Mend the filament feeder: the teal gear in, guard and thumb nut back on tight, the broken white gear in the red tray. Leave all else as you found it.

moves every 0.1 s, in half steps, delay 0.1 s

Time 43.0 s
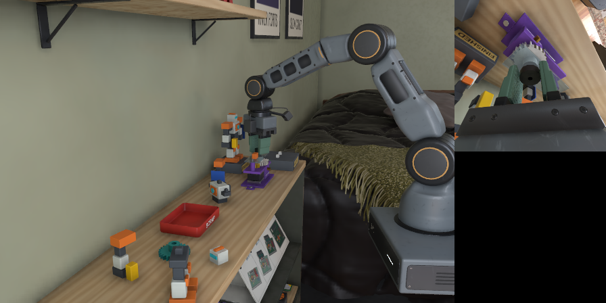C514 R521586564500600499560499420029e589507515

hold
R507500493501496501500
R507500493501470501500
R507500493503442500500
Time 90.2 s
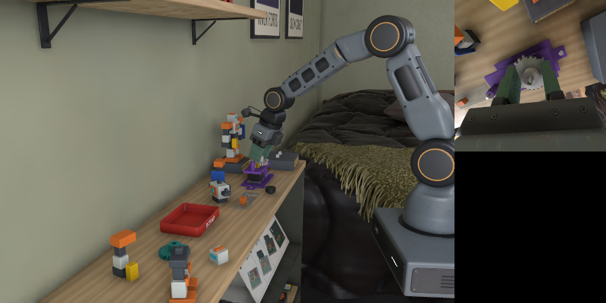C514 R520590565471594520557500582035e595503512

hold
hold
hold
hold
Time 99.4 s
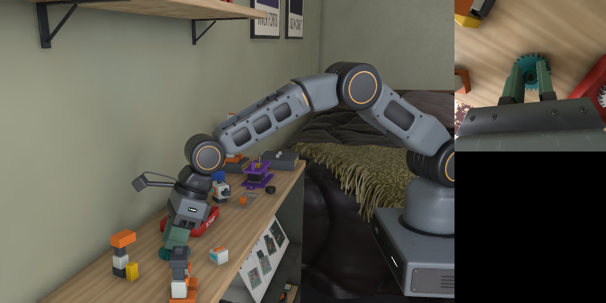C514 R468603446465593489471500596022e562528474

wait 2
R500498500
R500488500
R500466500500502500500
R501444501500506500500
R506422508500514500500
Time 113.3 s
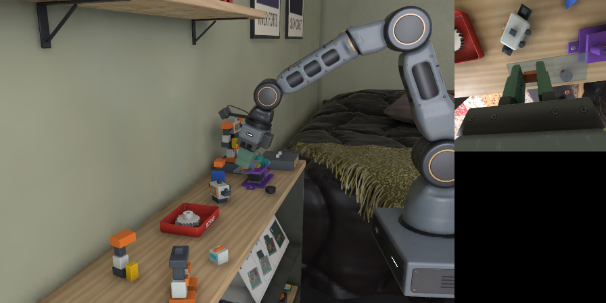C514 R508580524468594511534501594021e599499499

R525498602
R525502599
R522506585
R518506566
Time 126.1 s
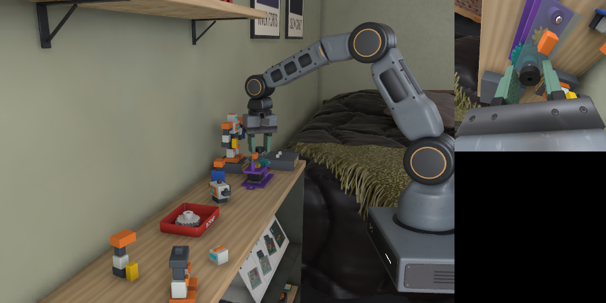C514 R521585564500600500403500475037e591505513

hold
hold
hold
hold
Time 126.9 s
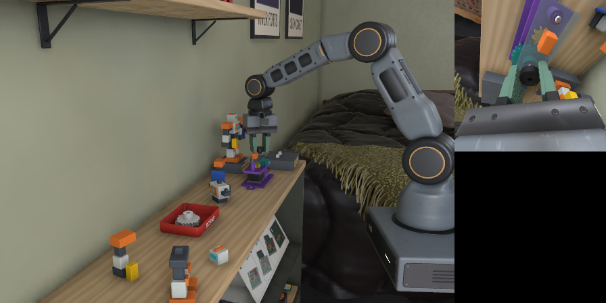C514 R521585564500600500402500480027e591505513

R503500494499588501500
R503500494499602501500
R501500496497610500500
R501500496499612501500
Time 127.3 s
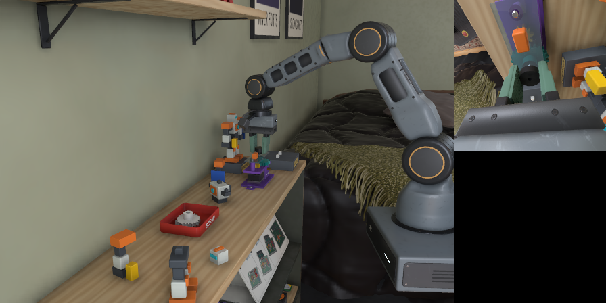C514 R521585564500600501411500545027e592505513

R501500496499610501500
R501500496499610501500
R501502496499612501500
R501502496499612501500
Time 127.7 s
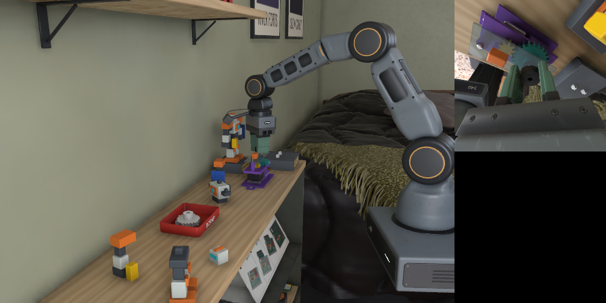C514 R522585564500600500472500596027e591505513

R501502496499610501500
R500502497499610501500
R501502499499612501500
R501502499499612501500
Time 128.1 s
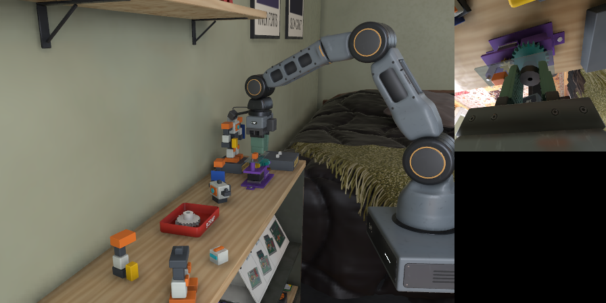C514 R522585564500600500551500586027e591505513

R501502499499612501500
R501502499499610501500
R501502499499610501500
R501502499499612501500
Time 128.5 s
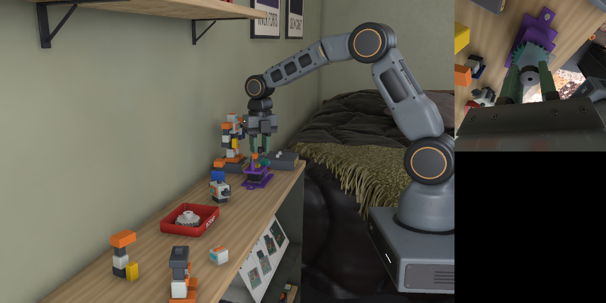C514 R521585564500600500599500511027e590506514

R501502499499612501500
R503502497499610501500
R503502497499610501500
R503502497499608501500
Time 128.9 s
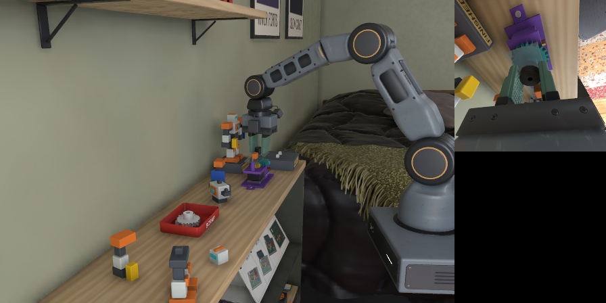C514 R521586564500600500582500443027e590506514

R504502498499598501500
R504502498500580503510
R504502498500548503500
hold
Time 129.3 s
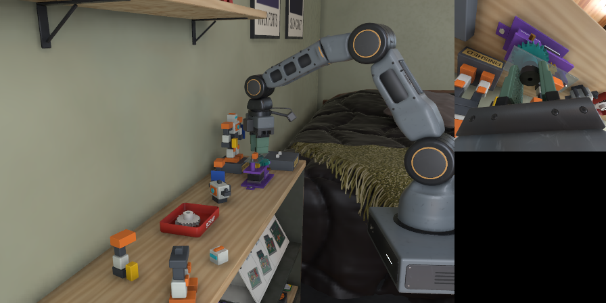C514 R521586564500600500531500405027e590506514

hold
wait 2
R503500494500500500500
R503500494500498500500
R503500494500484500500
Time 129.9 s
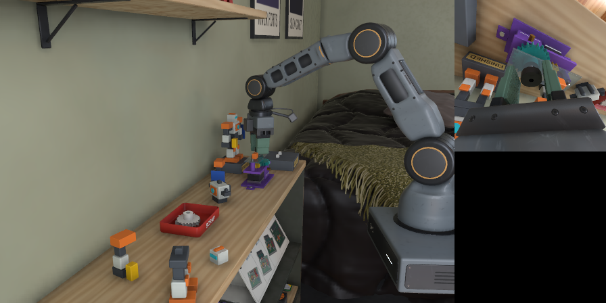C514 R521586564499600500527500404037e590506514

R501498493501464499500
R501498493501432499500
R501500496500404500500
R503500497500392500500
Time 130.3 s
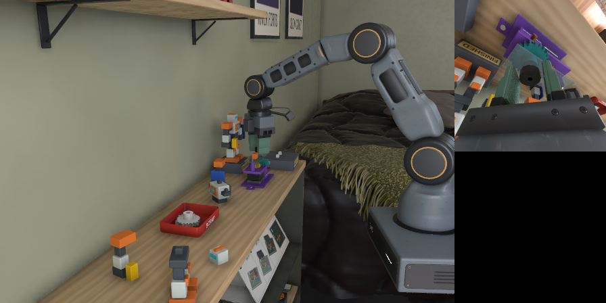C514 R521586564500600500553500415037e590506514

R504500496501390501500
R504500496501390501500
R504500496500390500500
R504500496500388500500
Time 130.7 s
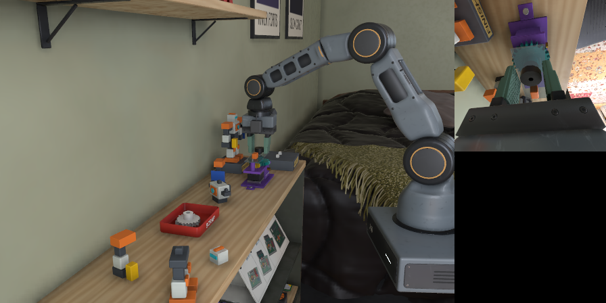C514 R521586564500600500598500480037e591506513

R503500494501388501500
R503500494501390501500
R503500494500390500500
R504500496501390499500
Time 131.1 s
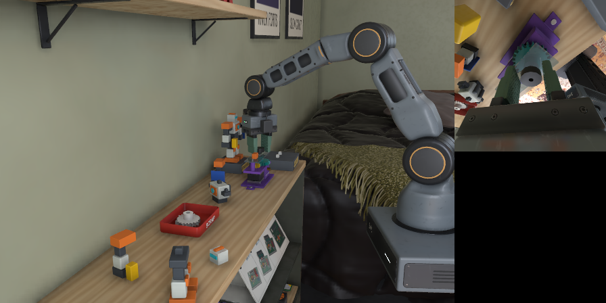C514 R521586564500600500581500558037e591505513

R504500496501390501500
R503500494501388501500
R504500496500388500500
R504500496500390500500
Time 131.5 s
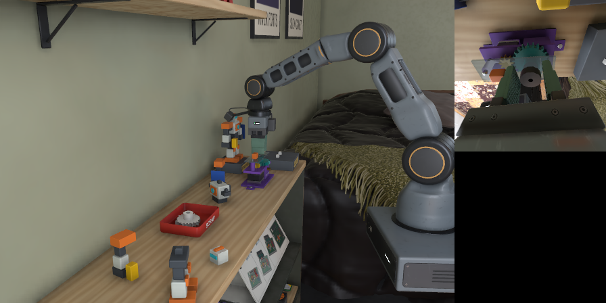C514 R521586564500600500502500600037e591505513

R504500496501390501500
R503498494501390501500
R503498494501388501500
R503500494501388501500
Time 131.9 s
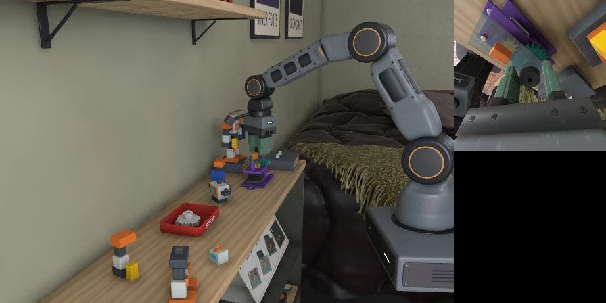C514 R521586564500600499436500577037e591505513

R504500496503390500500
R503500494501390499500
R503500494500396500500
R503500494500434500500
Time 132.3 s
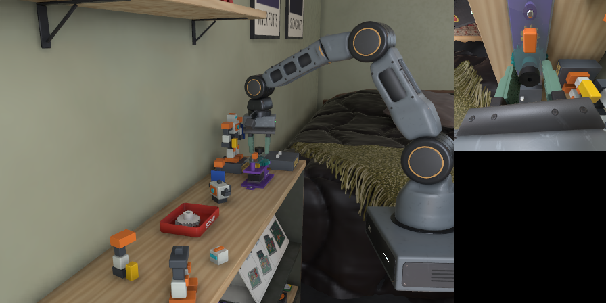C514 R521586564500600500400500505037e592505512

hold
hold
R504500496501500501463
hold
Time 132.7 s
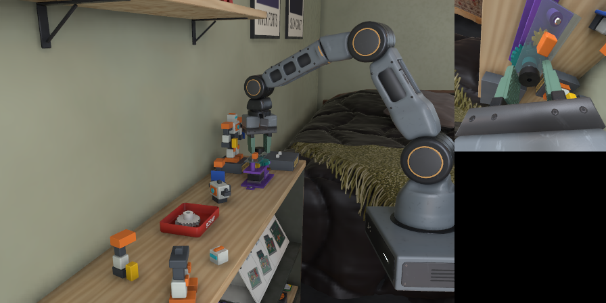C514 R521586564500600499403500476037e592505512

hold
R501498496
hold
hold
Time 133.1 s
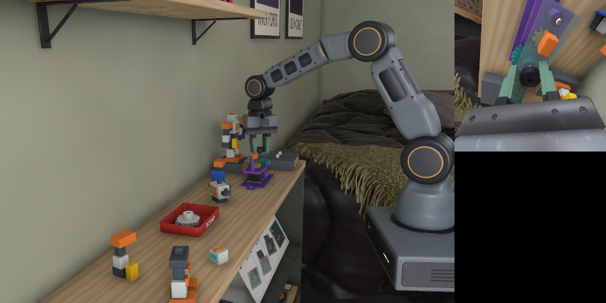C514 R521586564500600500403500476027e592504512

R501500496500506500500
R501500496500532500500
R501500496500564500500
R501500496500588500500
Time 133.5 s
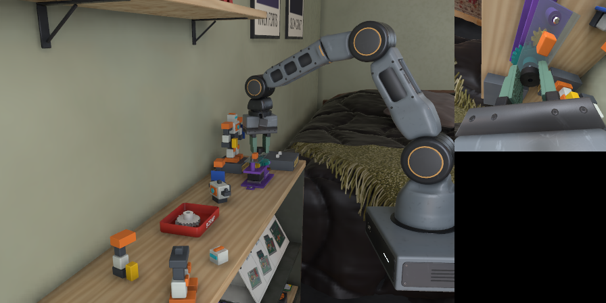C514 R521586564500600500400500492027e592505512

R501500496500602500500
R501500496499610499500
R501500496499612499500
R501500496499612499500
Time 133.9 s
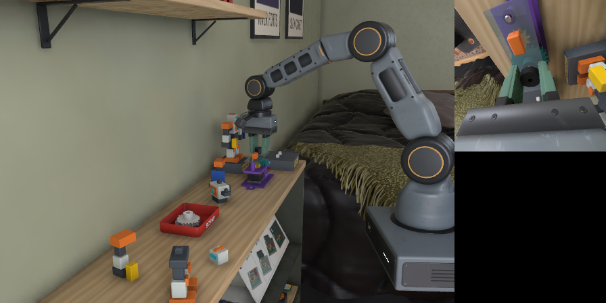C514 R521586564500600500416500554027e592505512

R501500496499610499500
R503500494497610500500
R503500494497612500500
R503500494497612500500
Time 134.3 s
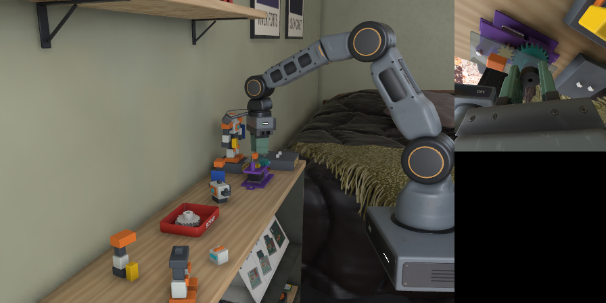C514 R521586564500600500482500598027e592505512

R503500494499610501500
R503500494499610501500
R503500494499612501500
R503500494499612501500
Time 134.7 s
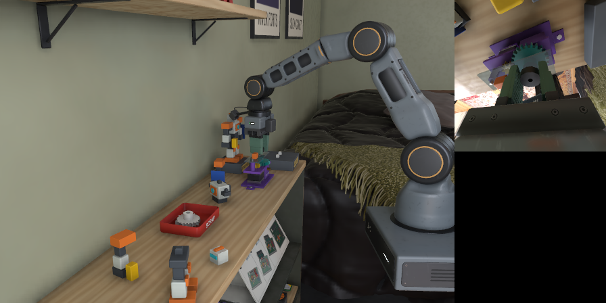C514 R521586564501600500560499580027e592505512

R501500493499612501500
R501500493499610501500
R501500493499610501500
R501500493499612501500
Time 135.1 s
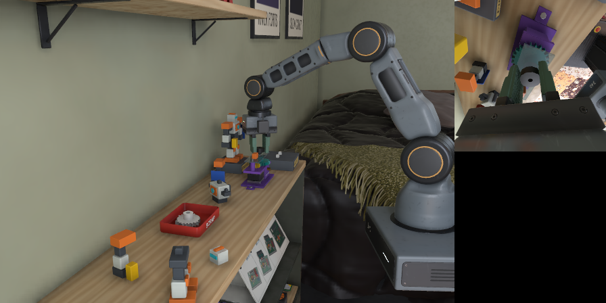C514 R521586564501600500599499510027e592505512

R501500493499612501500
R501500493500610500500
R501500493500608500500
R500500494500598500500
